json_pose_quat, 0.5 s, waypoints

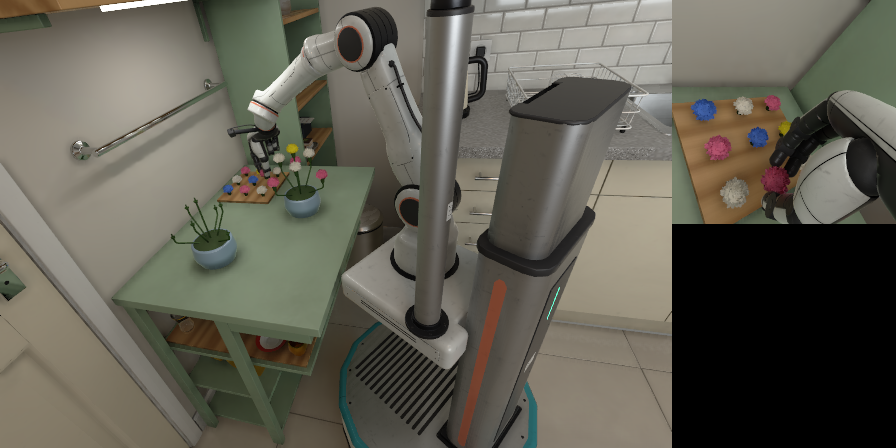R 724 47 102, 3 0 -100, 96 -29 3, 30, tips 22 39 176, 33 91 178, 9 90 178, -14 61 80, -31 59 72. Base. Camera -313 560 633, 64 -50 -58, -67 -74 -11
{"arm": {"position": [0.724, 0.047, 0.102], "rotation": [0.010, 0.802, 0.597, 0.013], "gripper": 0.030, "thumb": [0.022, 0.039, 0.176], "index": [0.033, 0.091, 0.178], "middle": [0.009, 0.090, 0.178], "ring": [-0.014, 0.061, 0.080], "little": [-0.031, 0.059, 0.072]}, "base": [0.000, 0.000, 0.000]}

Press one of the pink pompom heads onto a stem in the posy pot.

{"arm": {"position": [0.647, 0.122, 0.170], "rotation": [0.007, 0.800, 0.600, 0.010], "gripper": 0.015, "thumb": [0.025, 0.066, 0.168], "index": [0.031, 0.076, 0.174], "middle": [0.009, 0.078, 0.174], "ring": [-0.015, 0.061, 0.080], "little": [-0.030, 0.059, 0.073]}}
